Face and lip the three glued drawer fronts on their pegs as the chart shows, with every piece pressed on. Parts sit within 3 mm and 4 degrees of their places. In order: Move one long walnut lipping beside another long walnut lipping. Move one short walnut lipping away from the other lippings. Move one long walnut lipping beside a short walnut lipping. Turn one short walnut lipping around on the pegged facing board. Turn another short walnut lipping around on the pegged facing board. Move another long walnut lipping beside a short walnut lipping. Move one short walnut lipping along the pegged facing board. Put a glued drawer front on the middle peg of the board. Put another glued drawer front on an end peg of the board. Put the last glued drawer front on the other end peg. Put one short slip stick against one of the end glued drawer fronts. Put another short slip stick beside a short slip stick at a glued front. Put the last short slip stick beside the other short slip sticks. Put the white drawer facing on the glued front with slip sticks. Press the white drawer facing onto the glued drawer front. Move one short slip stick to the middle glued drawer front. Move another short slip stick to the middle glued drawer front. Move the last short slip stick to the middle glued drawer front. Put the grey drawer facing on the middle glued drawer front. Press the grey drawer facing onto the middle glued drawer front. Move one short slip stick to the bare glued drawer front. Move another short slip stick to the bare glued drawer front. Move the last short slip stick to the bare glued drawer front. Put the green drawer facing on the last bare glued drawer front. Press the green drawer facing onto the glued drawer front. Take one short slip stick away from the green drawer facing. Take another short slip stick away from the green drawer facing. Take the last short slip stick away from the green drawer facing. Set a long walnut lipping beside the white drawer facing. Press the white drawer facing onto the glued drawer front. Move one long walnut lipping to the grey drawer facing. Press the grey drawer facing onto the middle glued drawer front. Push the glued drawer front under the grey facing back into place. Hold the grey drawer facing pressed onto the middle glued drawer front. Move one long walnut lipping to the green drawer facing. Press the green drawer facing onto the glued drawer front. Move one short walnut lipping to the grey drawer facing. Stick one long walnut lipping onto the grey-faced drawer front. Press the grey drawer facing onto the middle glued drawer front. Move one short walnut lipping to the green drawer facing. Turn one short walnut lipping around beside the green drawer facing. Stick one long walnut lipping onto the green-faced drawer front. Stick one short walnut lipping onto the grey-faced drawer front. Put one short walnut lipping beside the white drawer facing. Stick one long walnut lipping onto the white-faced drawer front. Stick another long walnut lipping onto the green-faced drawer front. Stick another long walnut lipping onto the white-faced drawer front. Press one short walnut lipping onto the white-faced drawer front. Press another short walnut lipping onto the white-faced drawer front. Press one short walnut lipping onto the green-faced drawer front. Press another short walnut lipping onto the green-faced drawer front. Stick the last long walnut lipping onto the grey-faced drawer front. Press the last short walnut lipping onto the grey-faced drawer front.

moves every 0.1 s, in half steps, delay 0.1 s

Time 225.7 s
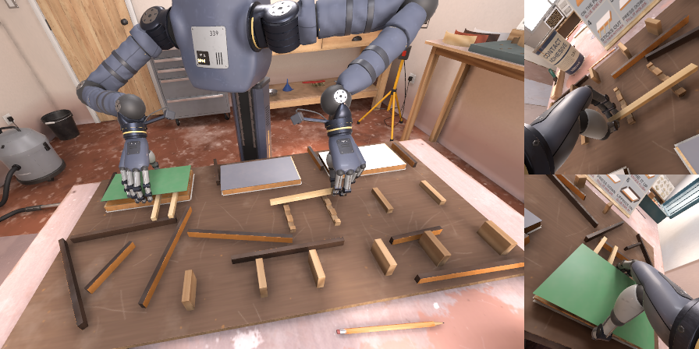C539 R413609379500600500514500401096t515480618i521614619m504614620r488612618l472607600e346567455 L541606363500600500486500599006t515464624i523442625m506442625r490457556l478458551e594517429

hold
hold
L498508501499502503500
L500514500500504504500
L500516500500504504500
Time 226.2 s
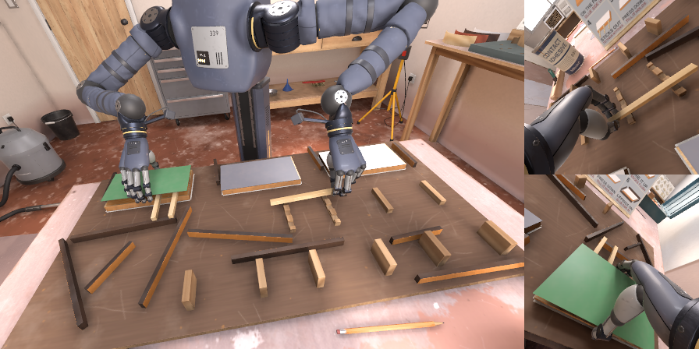C539 R413609380500600500514500401096t515480618i521614619m504614620r488612618l472607600e346567455 L541607363499600500486500599006t515464624i523442625m506442625r490457556l478458551e594517429

L500516500
Rt499502500i500497501r501499500 L500516500
L500516500
hold
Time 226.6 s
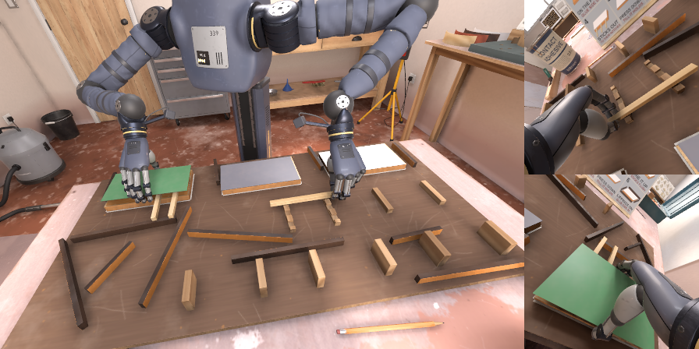C539 R413609380500600500514500401096t515480618i521614619m504614620r488612618l472607600e346567455 L541610363497600500488500599006t515464624i523442625m506442625r490457556l478458551e594518427

L498506501
hold
hold
L500504500
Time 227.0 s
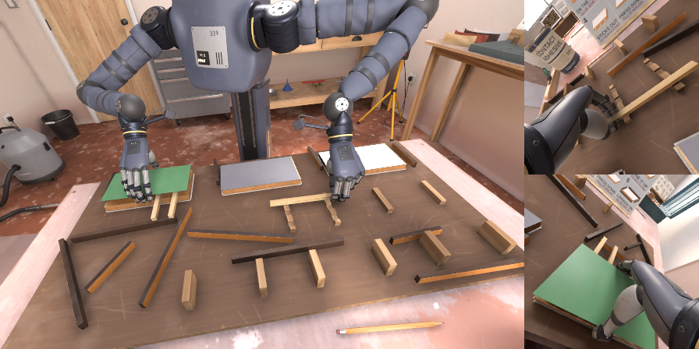C539 R413609380500600500514500401096t515480618i521614619m504614620r489612618l472607600e346567455 L541611363497600499488500599006t515464624i523442625m506442625r490457556l478458551e594518427

hold
Lt501484494i499507497m500508496
L500502500t500494498i500503499m500503499
Lt500501500i500499500m500499500
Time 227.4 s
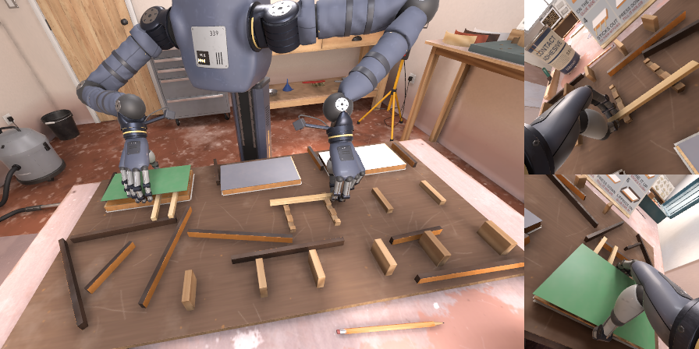C539 R413609380500600500514500401096t515480618i521614619m504614620r489612618l472607600e346567455 L541611363497600499488500599007t515464624i523442625m506442625r490457556l478458551e594518427

Lt500502500i500498500m500498500
L498498501500502500500t500503500i500496500m500497500
L496480500t500504500i500496500m500496500
L487462500500504500500t500506500i500494500m500494500r500502504l501502503
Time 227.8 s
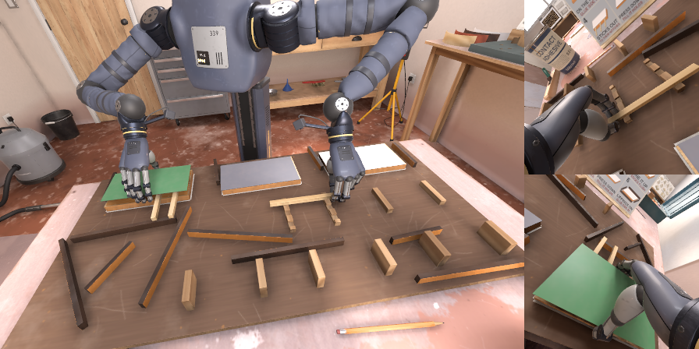C539 R413609380500600500514500401096t515480618i521614619m504614620r489612618l472607600e346567455 L541610363497600500489500599013t515467624i524439625m506439625r490457556l478458551e594517428

L454466496500516500500i500496500r500501504l501503504
L418478491500530500500r500502507l500501504
L401486488499536498500i500499501l500501502
L396486488499538498500r500500504l500500502
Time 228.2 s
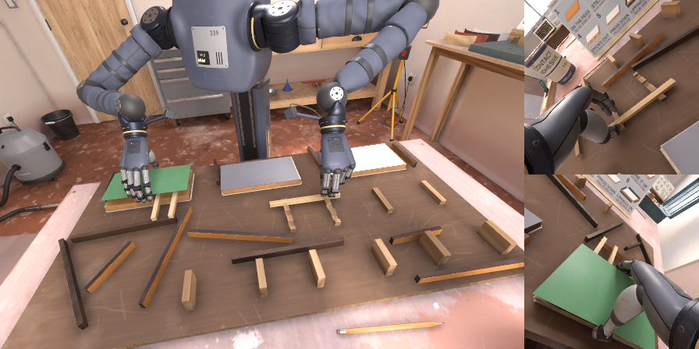C539 R413609380500600500514500401096t515480618i521614619m504614620r489612618l472607600e346567455 L531603362497600500501500600023t515472624i524434625m506434625r490459560l479460554e594518425

L396484488500538500500r500500502
L396486488500538500500r500500502l500500502
L396490488500538500500r500500502
L396492488500538500500r500500502l501500502
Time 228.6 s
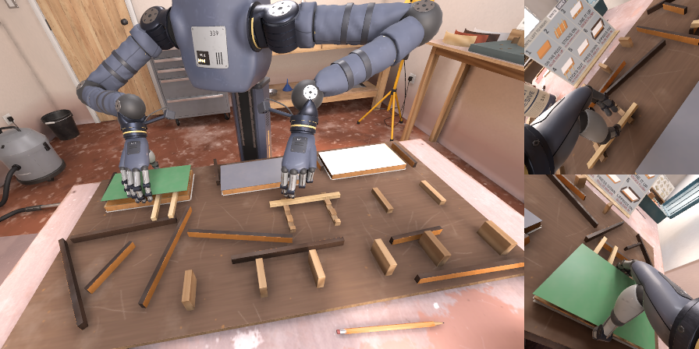C539 R413609380500600500514500401096t515480618i521614619m504614620r489612618l472607600e346567455 L509600359498600500529500596023t515472624i524434626m506434625r490459564l478460557e589526410

L396496488500538500500l501500502
Rt500501501r499499500 L396498488500538500500
L395496489500538500500e439522425
L395498489500538500500e431516427
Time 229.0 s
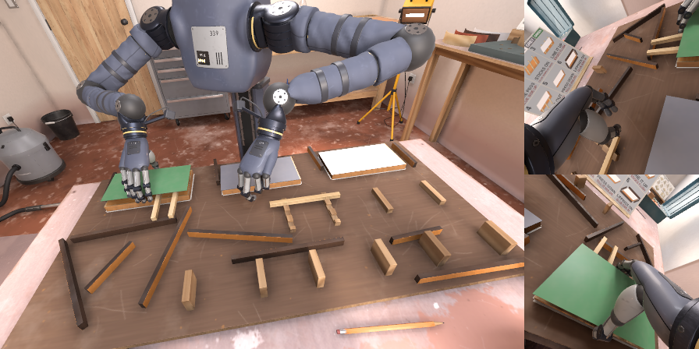C539 R413609380500600500514500401096t515480618i521614619m504614620r488612618l472607600e346567455 L483598356499600501558499581023t515472624i524434626m506434625r490459566l479461559e574535388

L396498488498538501500e427512433
Rr500501500 L397500490498538501500e424512439
L397502490498538501500
L396506488500538500500
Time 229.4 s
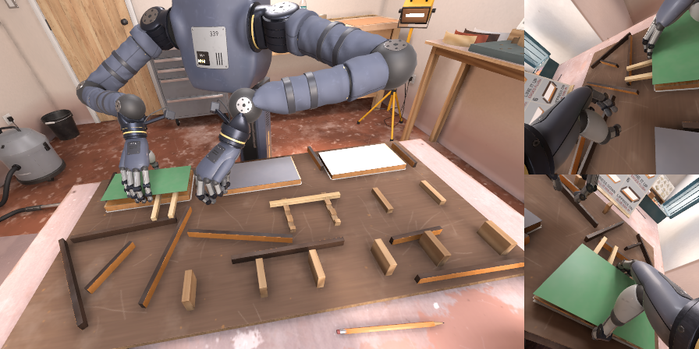C539 R413609380500600500514500401096t515480618i521614619m504614620r488612618l472607600e346567455 L463598354500600501577499564023t515472624i524434626m506434625r490459566l479461559e562538377

L396510488500538500500
L396512488498536501500
L397512490499536503500
L404512491499534503500
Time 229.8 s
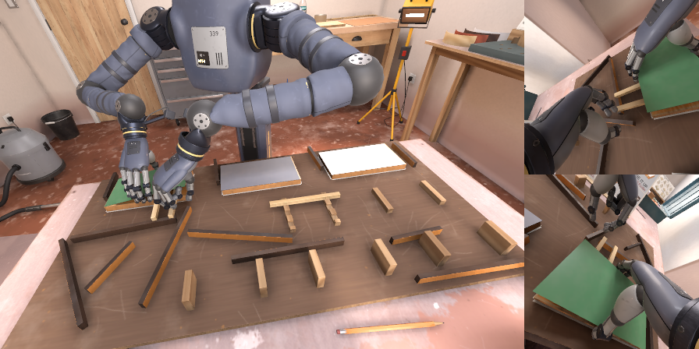C539 R412609379500600500514500401096t515480618i521614619m504614620r488613618l472607600e346567455 L440599351501600501592499539023t515472624i524434626m506434625r490459566l479461559e542540367

L431522491498526501500
L460530495498516501500e456504492
L484524499e481504498
L496510500e496502500
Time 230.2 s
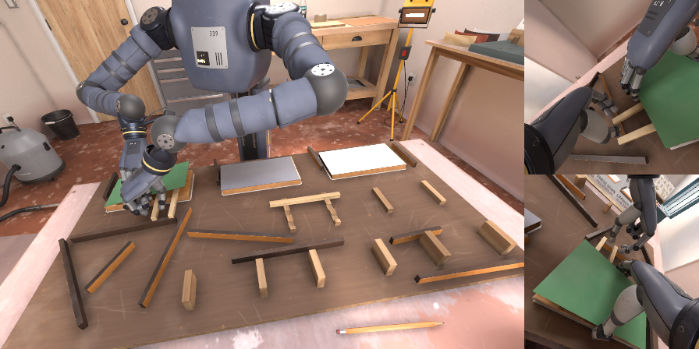C539 R412609379500600500514500401096t515480618i521614619m504614620r488613618l472607600e346567455 L424604350500600500598499519023t515472624i524434626m506434625r490459566l479461559e526543363

L500504500500500500500
hold
hold
hold
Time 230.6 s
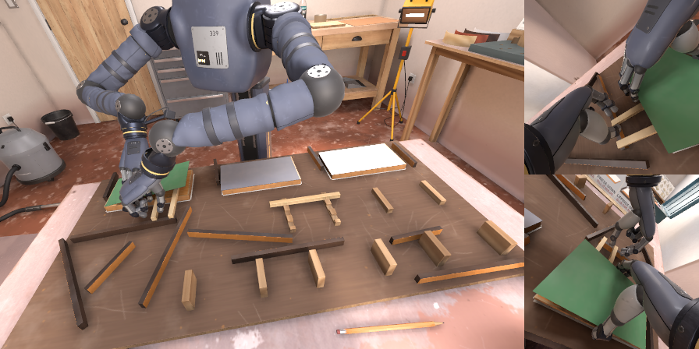C539 R413609380500600500514500401096t515480618i521614619m504614620r488613618l472607600e346567455 L424605350500600500598500519023t515472624i524434626m506434625r490459566l479461559e525543363

L504516498t500497501i500505500m500504500
L504528498499502503500t500496501i500506500m500505500
L502522499t500496500i500507500m500505500
Lt500494500i500507500m500505500
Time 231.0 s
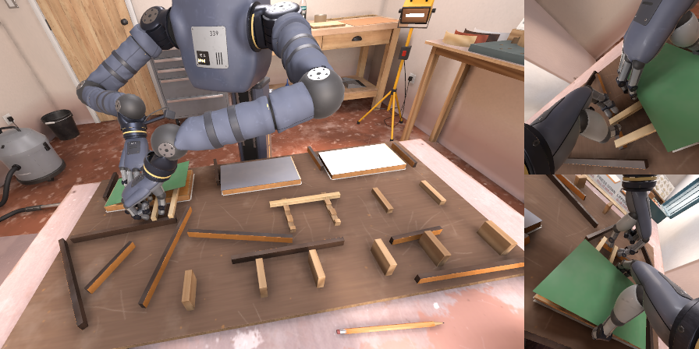C539 R413609380500600500514500401096t515480618i521614619m504614620r488613618l472607600e346567455 L424607349500600500598500519018t515470625i524437626m506437625r490459566l479461559e526545364

Lt500494499m500505500
Lt500495500m500505500
Lt501495498i499505498m500501499
L504506498t502485494i498509496m500505497r500500497l500500498
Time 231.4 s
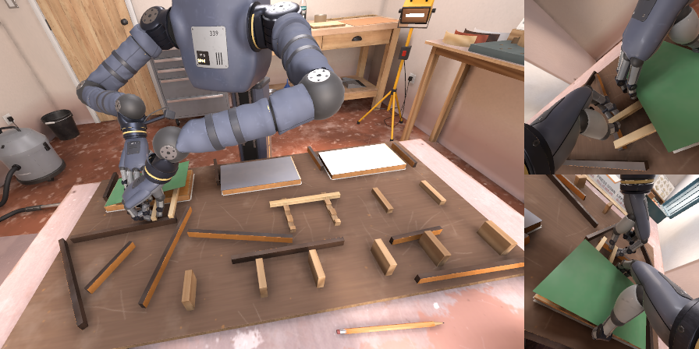C539 R412609380500600500514500401096t515480618i521614619m504614620r488613618l472607600e346567455 L424608349499600500598501518009t515466625i524442626m506442625r490459566l479461559e526545364

L504502489t502478491i498512495m499508496
L506496475t502480493i498511496m499507497r500500497l501500497
L508496452t503477491i497513495m499510496r500500497
L511498432t504476490m500510495r500500497l501499498
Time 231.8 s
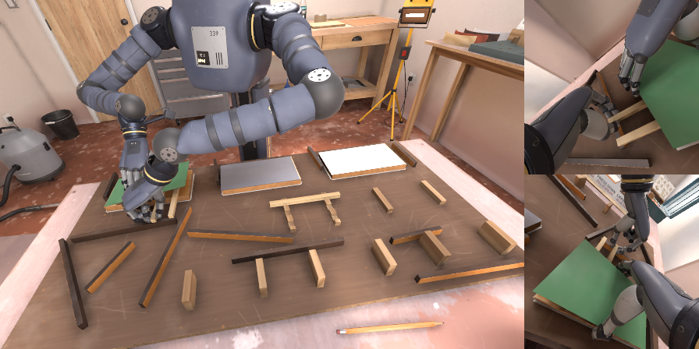C539 R413609380500600500514500401096t515480618i521614619m504614620r488613618l472607600e346567455 L425607345499600500598501518007t514464624i524443626m506442625r490460563l479461557e526544364

L515500421t504477490l500500498
L515502417t504478491r500500497l500500498
L515502417
L518496422t503480492m499509496r500499497l500499498
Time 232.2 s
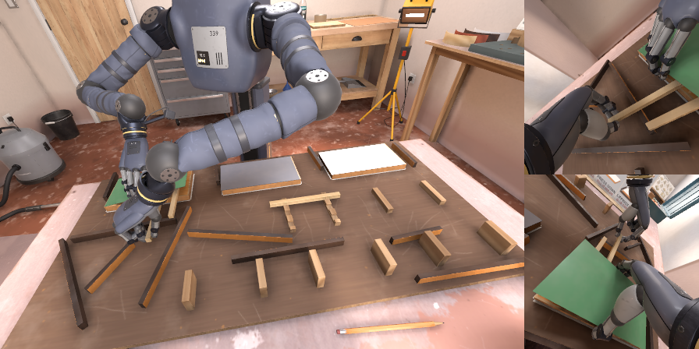C539 R413609380500600500514500401096t515480618i521614619m504614620r488613618l472607600e346567455 L428607328499600500598501518006t515464624i523443626m507442624r490460560l479460554e522546364

L535480458500490500500i499512495m499508496r500499497l500499498e519478498
L559466498499478498500t503481493
L579466521497470499500r500499498l500499498
L590476530498466501500t503482493i498511496
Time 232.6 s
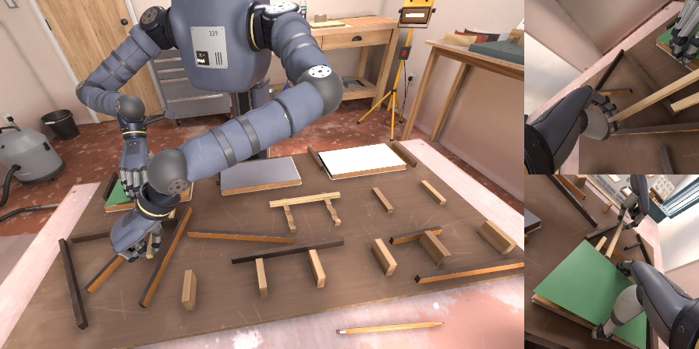C539 R412609379500600500514500401096t515480618i521614619m504614620r488613618l472607600e346566455 L438602321500600500596500529006t515464624i524444625m506442625r490459557l478459552e533540365

L595490530500464500500
L594498528502462499500r500498499
L592502529502462499500m499507497
L593500530500464500500t503481493
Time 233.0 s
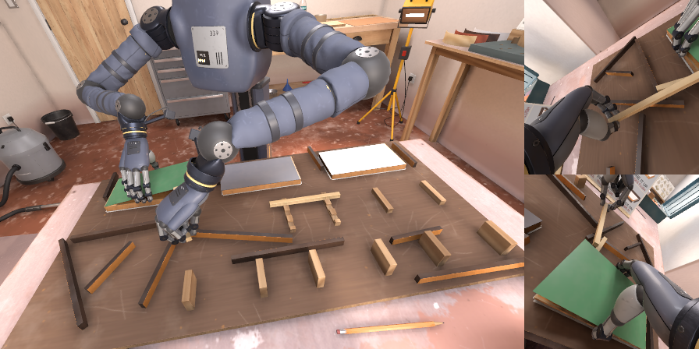C539 R413609380500600500514500401096t515480618i521614619m504614620r488613618l472607600e346567455 L456599327500600499586501551007t515465624i525444626m506442624r490458556l478458551e549537370

L593500530500464500500
L594502528502464499500
L594502528503464501500
L593504530502464499500
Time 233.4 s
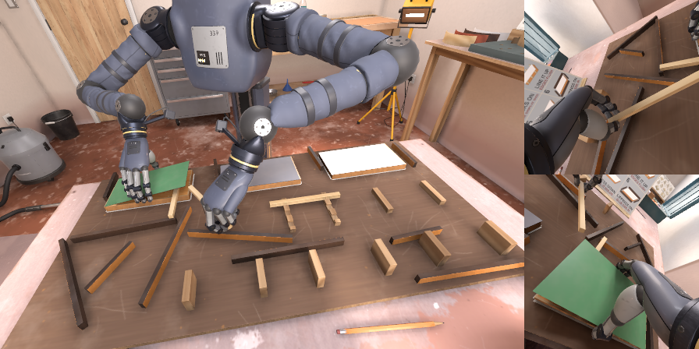C539 R413609380500600500514500401096t515480618i521614619m504614620r488613618l472607600e346566455 L476599333500600499569501573007t515465624i525444626m506442625r490457556l478458551e567536381

L593502530502464499500
L592502529500464500500
L594504528500464500500
L594506528502464499500
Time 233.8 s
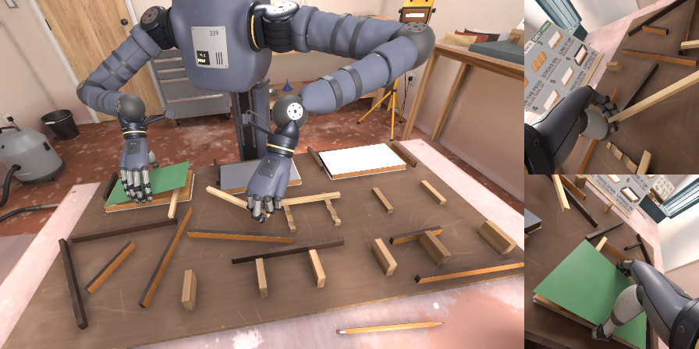C539 R413609380500600500514500401096t515480618i521614619m504614620r488613618l472607600e346566455 L499599341499600499543501590007t515465624i525444626m506442625r490457556l478458551e583530399

L592508529502464499500
L592510529502464499500
L595514530500464500500
L593516530500464500500e529478568
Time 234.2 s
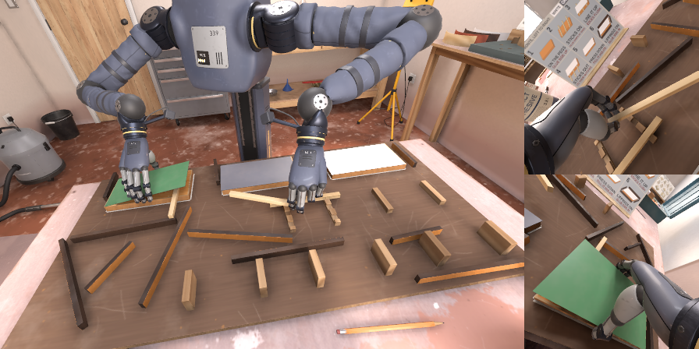C539 R413609380500600500514500401096t515480618i521614619m504614620r488613618l472607600e346566455 L520600347500600499517501599007t515465624i525444626m506442625r490457556l478458551e590524413

L590514530502464499500
L584514526502466499500
L566522521501474497500
L542524513499484498500
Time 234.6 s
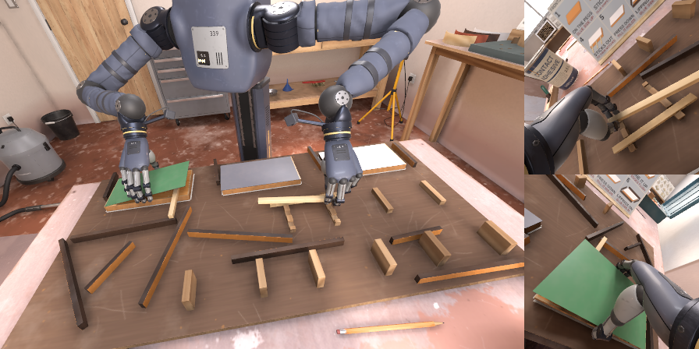C539 R413609380500600500514500401096t515480618i521614619m504614620r488613618l472607600e346567455 L537603353500600500493500600007t515465624i525444626m506442625r490457556l478458551e593521423

L521518506500492500500
L507510501t504482493i497512495
hold
hold
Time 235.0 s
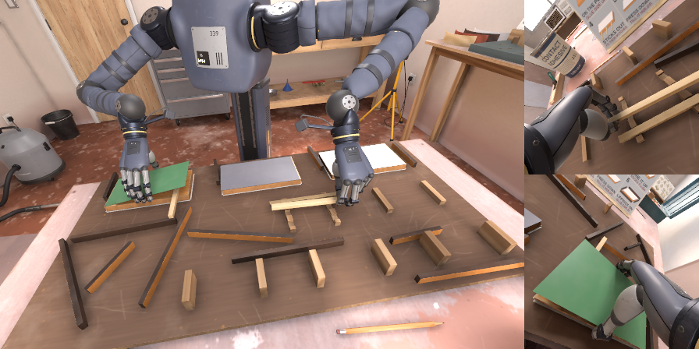C539 R413609379500600500514500401096t515480618i521614619m504614620r488613618l472607600e346567455 L543606354500600499486501599007t515465624i525444626m506442625r490457556l478458551e594520425

hold
L500504500500496500500t504480493i496512495m500508496
L499508498501492502500
L497510499499492503500
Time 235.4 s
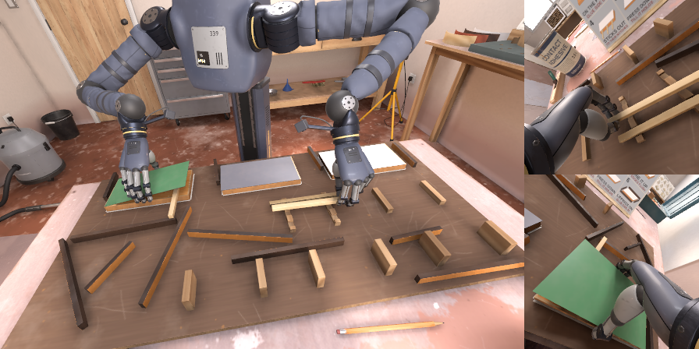C539 R413609380500600500514500401096t515480618i521614619m504614620r488613618l472607600e346567455 L543607354500600500484500599007t515465624i524444625m506442624r490457556l478458551e594520425

L500510500498494501500
L500512500500494500500
L500514500
L500516500
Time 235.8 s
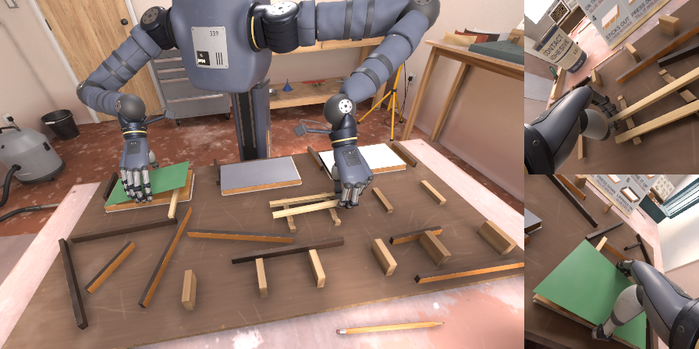C539 R413609380500600500514500401096t515480618i521614619m504614620r488613618l472607600e346567455 L543609354499600499479500598007t515465624i523444625m507443624r490457556l478458551e593521423

L500514500
L500510500
L500506500
hold
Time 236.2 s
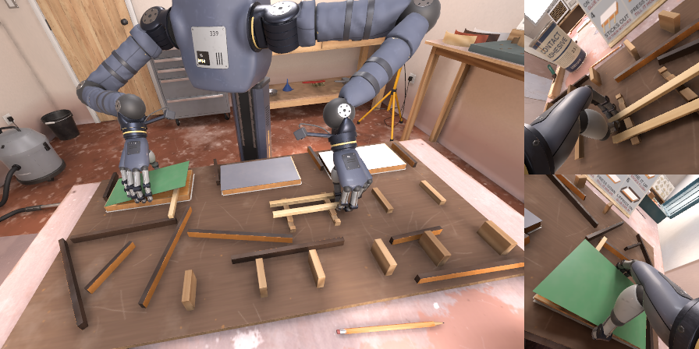C539 R413609380500600500514500401096t515480618i521614619m504614620r488613618l472607600e346567455 L543611354499600499479500598007t515465624i523444625m507443624r490456556l478458551e593522422

hold
R500502500499500503500 Lt502485495i499509497m499505498
L500500500t501495498i500503499m500502499
R500500500499500503500 Lt500501500i500499500m500499500
R500500500500500504500 L498498501t500502500i499498500m500498500
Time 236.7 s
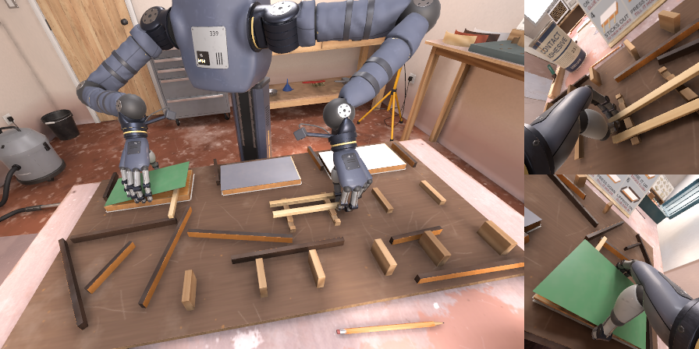C539 R412609379499600499514499401096t515480618i521614619m504614620r488613618l472607600e346567455 L543611354499600499479500598007t515465624i524443626m506442625r490457556l478458551e593522422

R500500500498498505500 L496480502500502500500t500503500i500497500m500497500
L489462501500506500500t500504500i500496500m500496500
L460466500500516500500t500506500i500492500m500494500r500502504l500501504
L430480498500530500500t500504500l500501503
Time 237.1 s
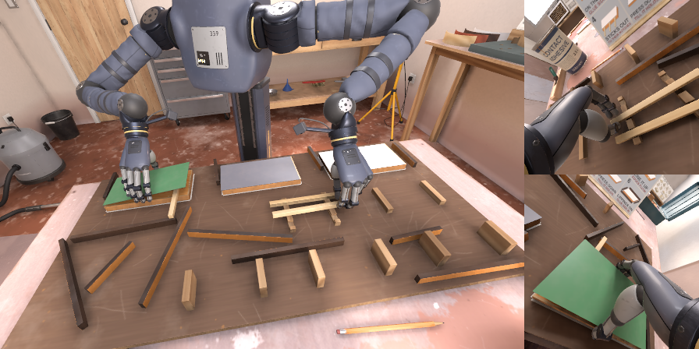C539 R412608379496600498515499401096t515480618i521614619m504614620r488613618l472607600e347567454 L541605354499600499482501598016t515469624i523439626m506438625r490457556l478458551e593521423

L416488496500536500500r500502507l501502506
R500502500 L414488497500538500500r500501504l501501503
L413486500500538500500i501500500m500499501
L412486498500538500500r500500502l500500502
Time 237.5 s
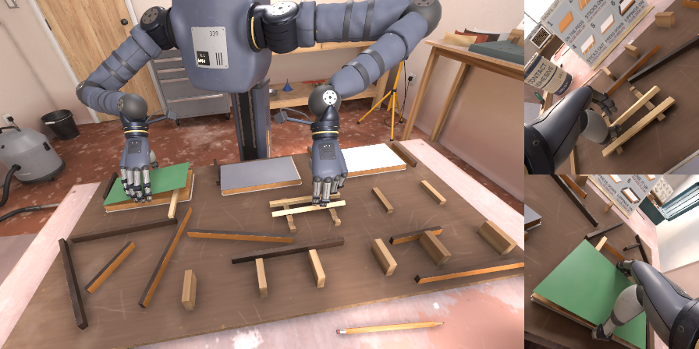C539 R412608379496600498515499401096t515480618i521614619m504614620r488613618l472607600e347567455 L525602353499600500506500600024t515472624i523433626m506434625r490459562l479461556e591523417

L412488498500538500500
L412492498500538500500r500500502
L412496498500538500500r500500502l500500502
L413496496500538500500
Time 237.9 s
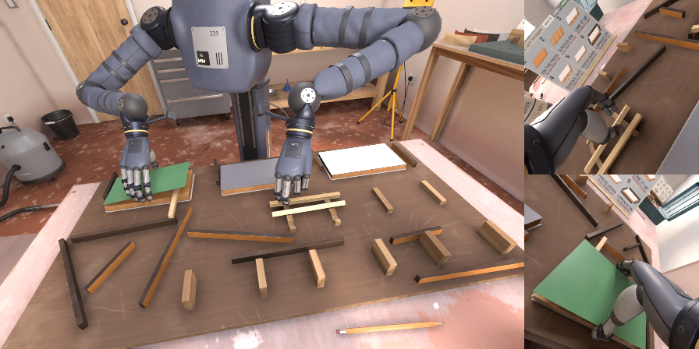C539 R412608380496600498515499401096t515480618i521614619m504614620r488613618l472607600e346567455 L506599353500600500534500594024t515473624i524433626m506433626r490459564l478461558e587528405

L414498497500538500500r500501501
L412498498501538502500r500501501e459512442
L412498498501536502500
L412498498498536501500
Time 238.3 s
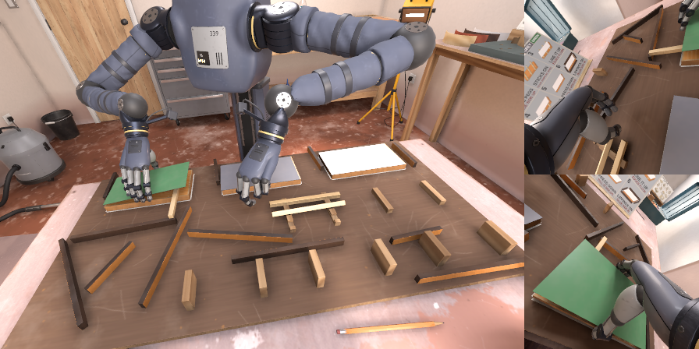C539 R412608380496600498515499401096t515480618i521614619m504614620r488613618l472607600e346566455 L487598352500600501560500580024t515473624i524433626m506433626r490460566l478461559e578533392

L412502498500538500500
L414502497500538500500
L414504497498538501500
L412508498498538501500e432502451
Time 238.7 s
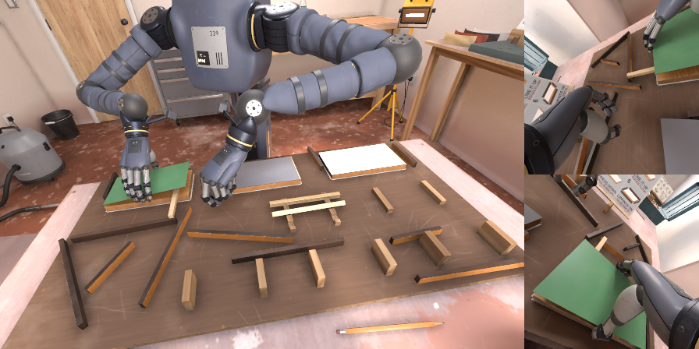C539 R412608380496600498515499401096t515480618i521614619m504614620r488613618l472607600e347566455 L468598352500600501580499560024t515473624i524433626m506433626r490460566l478461559e565536380

L412510498500538500500
L414510497500538500500
L415510499500536500500
L420512499498534501500
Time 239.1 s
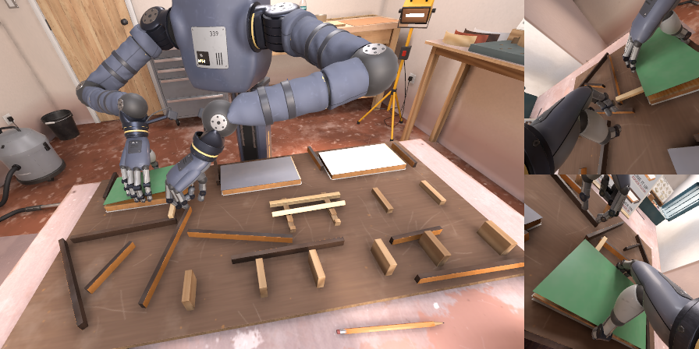C539 R412608380496600498515499401096t515480618i521614619m504614620r488613618l472607600e347567454 L446600351501600500595499531024t515473624i524433626m506433626r490460566l478461559e545538368

L442522499498526501500
L464530500499516503500
L484524499
L496510500500502500500
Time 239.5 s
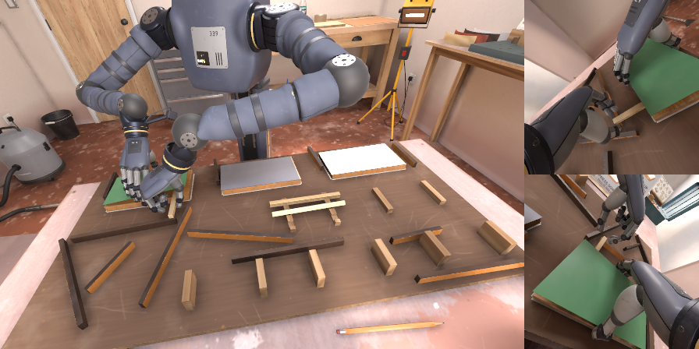C539 R412608380496600498515499401096t515480618i521614619m504614620r488613618l472607600e347567454 L435603351500600500599500515024t515473624i524433626m506433626r490460566l478461559e536540365

hold
hold
hold
L502518499t500496501i500506500m500506500
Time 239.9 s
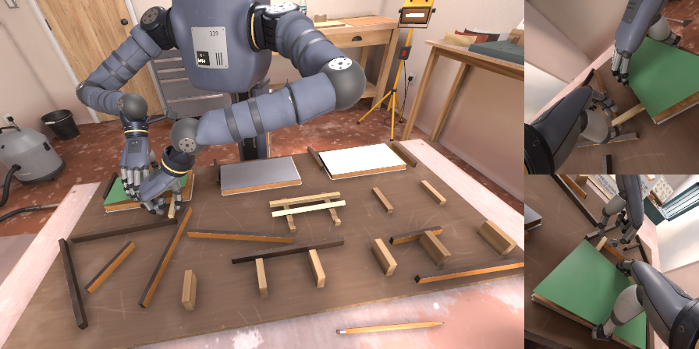C539 R412608380496600498515499401096t515480618i521614619m504614620r488613618l472607600e346567455 L434604351500600500599500514024t515473624i524433626m506433626r490460566l478461559e535541365

L504530498501498502500
L504522500t500495500i500507499m500506499
L502508499t500494500i500507500m500506500
Lt500494500m500505500
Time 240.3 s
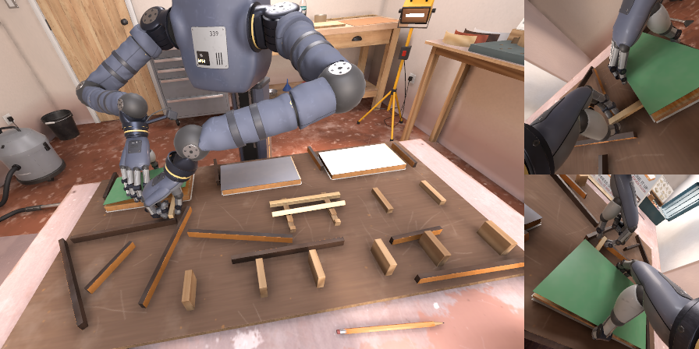C539 R412608380496600498515499401096t515480618i521614619m504614620r488613618l472607600e346567455 L435608351499600500599501515014t515468625i524440625m506440625r490460566l478461560e536543366

Lt500495500
Lt501490496i498504497m500502498r500500499l501500499
L502506499t502481492i498508496m499506496r500500497l501500497
L504502489t502484494
